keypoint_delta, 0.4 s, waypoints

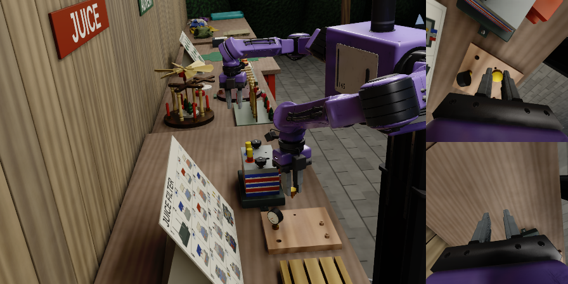R 39 516 1523, 1 100 0, 97 0 -25, 30. L 169 603 1022, 0 100 0, 93 0 38, 23. Base. Camera 1548, -3 40 92, 100 8 0

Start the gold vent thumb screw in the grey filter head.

R500500500 L481429569474500498527500501 B500500500
